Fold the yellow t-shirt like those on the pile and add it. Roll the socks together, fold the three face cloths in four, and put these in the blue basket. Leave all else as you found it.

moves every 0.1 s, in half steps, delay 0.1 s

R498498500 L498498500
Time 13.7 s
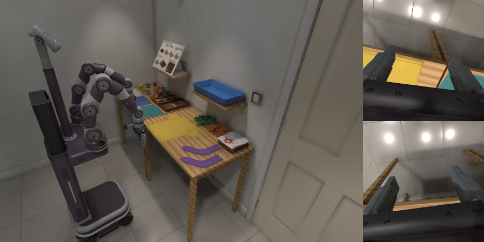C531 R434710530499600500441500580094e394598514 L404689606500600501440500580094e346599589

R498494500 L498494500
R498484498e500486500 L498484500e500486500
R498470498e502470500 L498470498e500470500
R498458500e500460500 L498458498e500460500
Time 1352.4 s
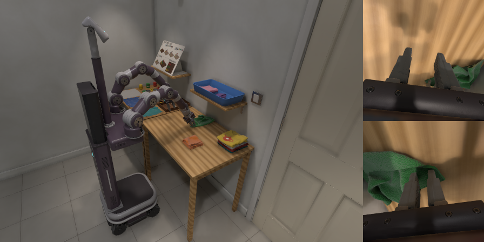C531 R533738632540588526426548453018e476639581 L485711664524597507582476552041e425610634

R458528466
R458530464
R456532462
R456532460
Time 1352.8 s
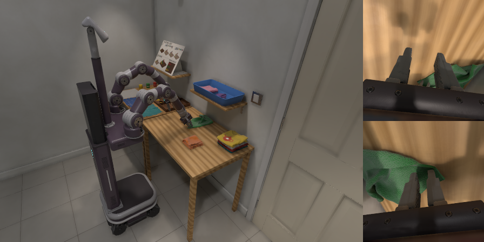C531 R526738627540588526426548453017e472636578 L485711664524597507582476552041e425610634

R456534460
R456534460
R456536460
R456536460
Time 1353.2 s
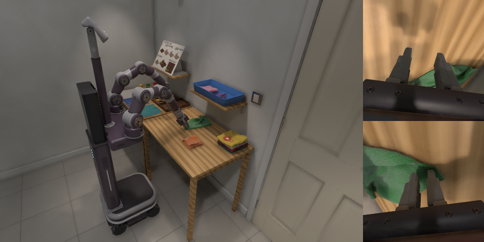C531 R518738622541587526426549453017e466634573 L485711664524597507582476552041e425610634

R454536458
R454538458
R454538458
R456538460
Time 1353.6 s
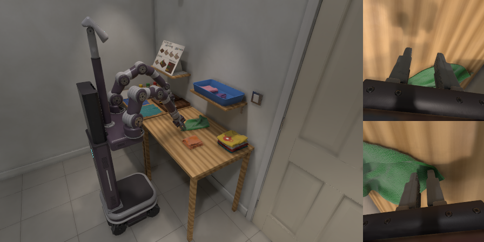C531 R511738617541587527427549453016e460634568 L485711664524597507582476552041e425610634

R462538466
R473538473
hold
hold
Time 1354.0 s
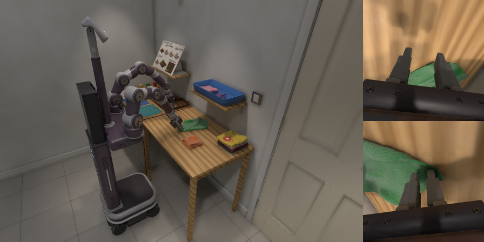C531 R506738614541587527427549453016e455634564 L485711663524597507582476552041e425610634

R488538483
hold
R486532481495500509500
R484522481493500511500
R486510481489504513505
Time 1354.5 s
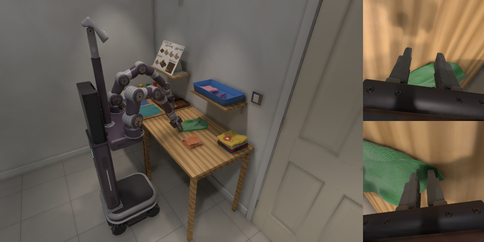C531 R505738613539588526426547453017e456633564 L485711663524597507582476552041e425610634

R486500485490508517500
R489492489490510517505
R491486493492510517500
R493488495493512515504
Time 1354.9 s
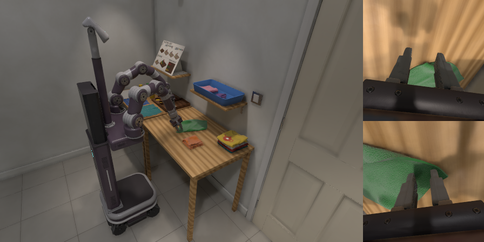C531 R503736610530594517418535454026e461625570 L485711664524597507582476552041e425610634

R495490494493512515500
R496494496493512515500
R496496496495514515500
R496494496495516515505
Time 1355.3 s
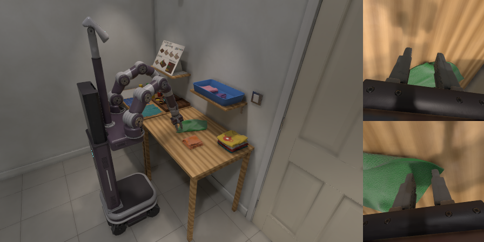C531 R502735610521597511411524461030e466619575 L485711664524597507582476552041e425610634

R496494496495516515500
R496494496497514512503
R498496496497514512500
R498496496497514514500
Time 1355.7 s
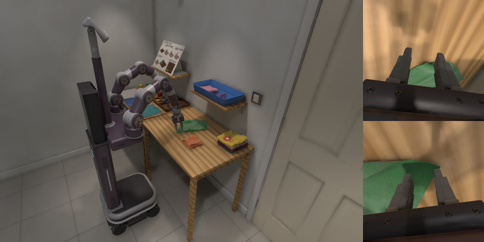C531 R501733609512599506405513471038e468619576 L485711664524597507582476552041e425610634

R498498496497514514500
R498498496497514512503
R498498498497510508500
R500498498498504504500
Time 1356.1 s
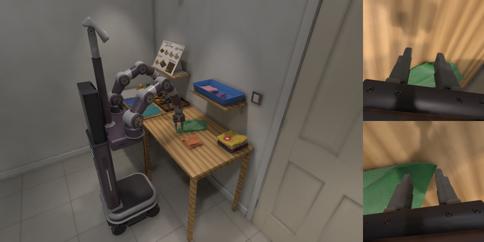C531 R501733609503600503402503481041e470620576 L485711664524597507582476552041e425610634

hold
hold
hold
R498500500500504500500
R496500498500506500500
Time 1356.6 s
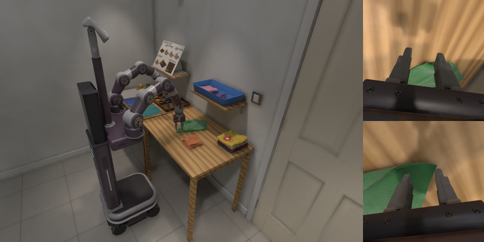C531 R501733609501600502402502482041e471621576 L485711664524597507582476552041e425610634

R496498498500510498500
R494498499502514498500
R494500499502516498500
R494502499500514498500
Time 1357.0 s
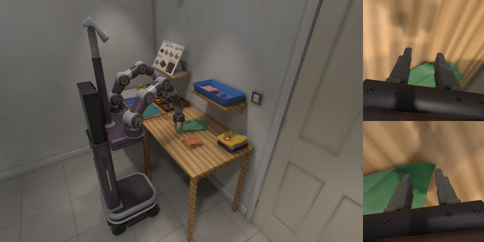C531 R501733609502600502401503489041e470620576 L485711664524597507582476552041e425610634

R496502500500514498500
R496502498502516498500
R496502498502516500500
R498502498502516500500
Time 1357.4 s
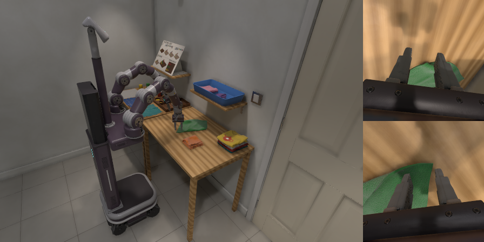C531 R500734609504600502400504501041e469620576 L485711664524597507582476552041e425610634

R498502498500516498500
R498504498500514498500
R498510500502514498500
R498516500502514500500
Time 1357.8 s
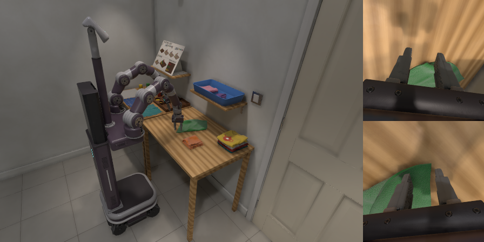C531 R499735609505600502401505513041e469621577 L485711664524597507582476552041e425610634

R498516498500512500500
R500514498500508500500
R500508500
hold
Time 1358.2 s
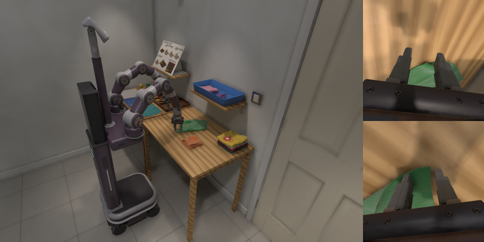C531 R499738609506600502402505521041e470623578 L485711664524597507582476552041e425610634

hold
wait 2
R498500498
R498502498
R500504498
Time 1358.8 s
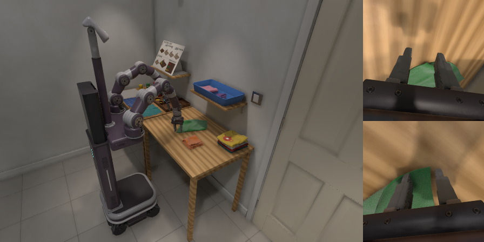C531 R499739609506600502403505522041e470624578 L485711664524597507582476552041e425610634

R500504498
hold
R498504498
hold
R500502498500500500497
hold
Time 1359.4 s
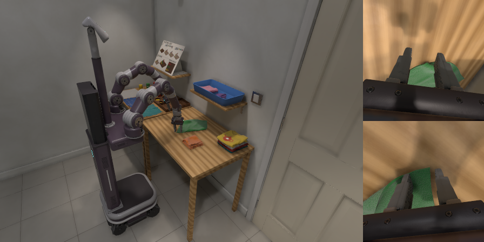C531 R499740609506600502403505522041e470624578 L485711664524597507582476552041e425610634

R498502498500500500497
R498502498
R498502498500500500496
hold
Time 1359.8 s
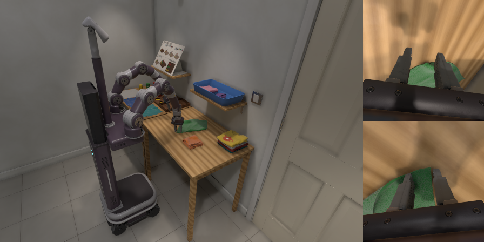C531 R500740609507600502403506522035e470624578 L485711664524597507582476552041e425610634

hold
hold
R498504498500500502497
hold
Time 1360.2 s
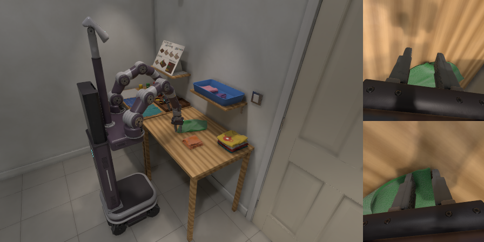C531 R500740609507600502403506522029e470624578 L485711664524597507582476552041e425610634

R498502498
hold
R498502498500500500496
hold
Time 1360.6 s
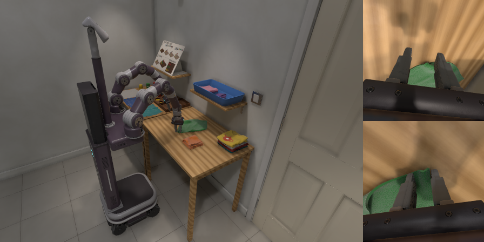C531 R500740609506600502403506522025e470625578 L485711664524597507582476552041e425610634

R496504498
hold
R498502498500500502497
hold
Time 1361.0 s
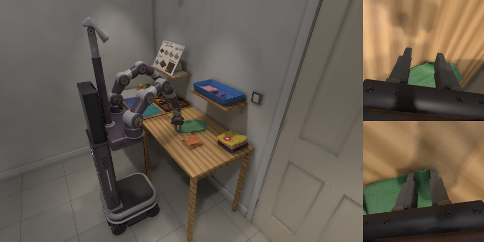C531 R500740609507600502403506522022e470624578 L485711663524597507582476552041e425610634

hold
R498504498
R498504498500500500497
R496502498
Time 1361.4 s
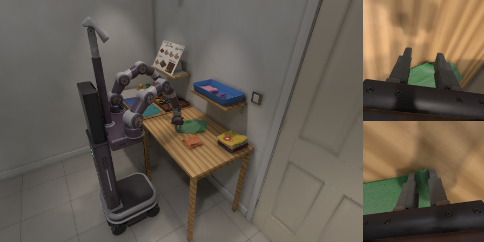C531 R500740609507600502403506522019e470625578 L485711664524597507582476552041e425610634

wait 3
R498504498
R498504498500500502496
hold
R498502498
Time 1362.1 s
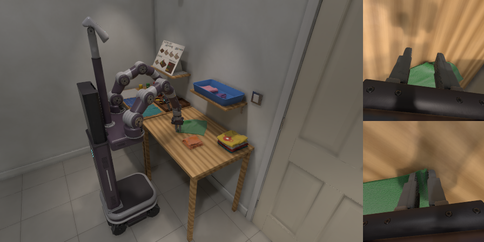C531 R500740609507600502403506522018e470625578 L485711664524597507582476552041e425610634

hold
R498504498500500500497
hold
R496502498
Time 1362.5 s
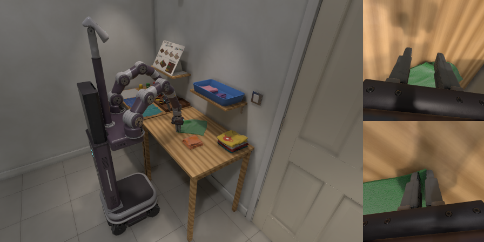C531 R500740609507600502403506522013e470625578 L485711664524597507582476552041e425610634

hold
R498502498500500502497
R498504498500500502506
hold
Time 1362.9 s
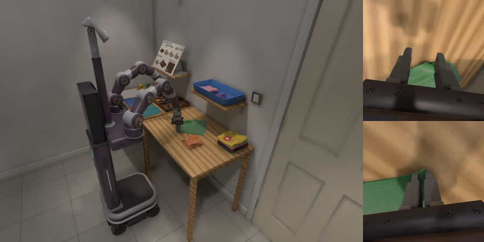C531 R500740609506600502403506522010e470624578 L485711664524597507582476552041e425610634

R498502498
R498502498500500500490
hold
hold
hold
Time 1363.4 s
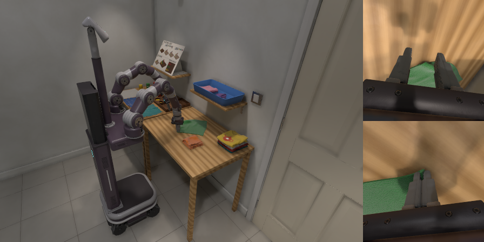C531 R500740609506600502403506522005e470624578 L485711664524597507582476552041e425610634

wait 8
R498490500 L496498502
R496474504 L493498507
R495452513 L487496511498500502500
R496430519 L483496514
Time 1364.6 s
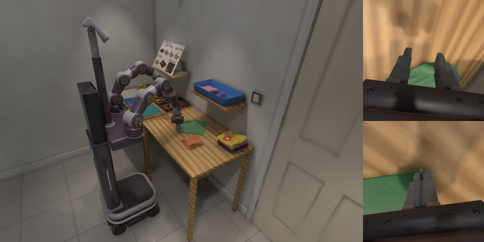C531 R499736610506600502403506522004e469623578 L484711665524597507582476552041e425610634

R496422519500500498500 L481496516498500502500
R496422519 L483496514498500504500
R498420522500500498500 L485498514500502504500
R498416524500500498500 L485500512500506504500
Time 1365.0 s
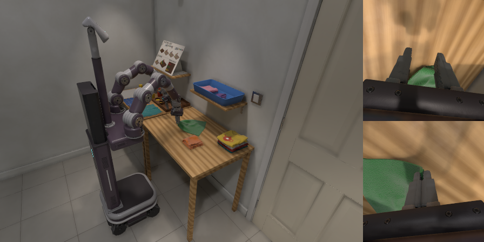C531 R499719614508600502403507522004e464614575 L481711668522598505583479552041e424610636

R498408524500500496500 L483498512500508504500
R498408524499500494500 L485498512500508502500
R498420522497500494500 L485498508500508502500
R496440520497500494500 L486498505500510504500
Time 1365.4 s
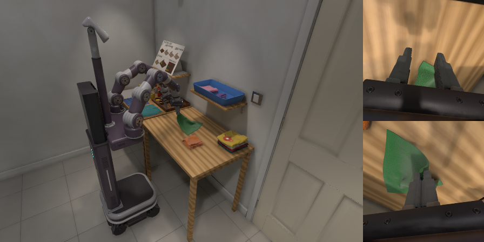C531 R499700620512599502403511521004e459606572 L477711671520598504586481547041e422610638

R487476513 L490500503498510504500
R474510503500500500500 L490500503498512504500
R459538488502498504500 L490500501500512502500
R445558477503498506500 L492500499500512502500
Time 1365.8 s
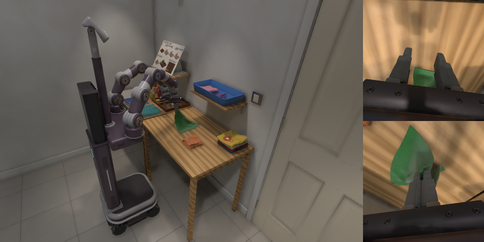C531 R495698622513599501403512521004e455604572 L475711672517599502590484540041e422610640

R441566472 L492500497498512502500
R441568470500498504500 L494502497498512504500
R445564471501498506500 L493504495500512504500
R449560473501498506500 L495504492500512504500
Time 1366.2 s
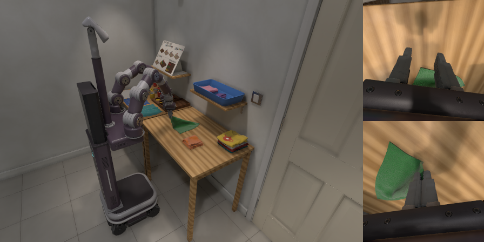C531 R482712617510600502402509520004e453605573 L474712672515599499594486532041e422611640

R451558473503496506500 L495504492500512504500
R451556473503496506500 L495506492500514504500
R451554473 L497508490501512506500
R449552473501496506500 L497508488501512506500
